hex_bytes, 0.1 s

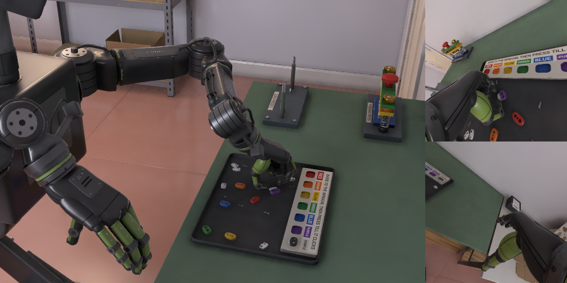R -153 578 657, 0 100 0, 94 0 -33, 96, tips 15 -12 123, 21 106 124, 4 106 125, -13 107 122, -28 104 102. L 140 778 1091, 2 100 1, -92 3 -38, 9, tips 18 -29 106, 18 -64 108, 6 -43 74, -10 -41 66, -22 -39 59. Base. Camera 789, 0 52 86, 100 0 0

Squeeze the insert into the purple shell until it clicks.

8008008008008008000008008008008008008008008008008008008008008008008047F57F78028068ABD7B800800800800800800800800800800800800800800800800800800
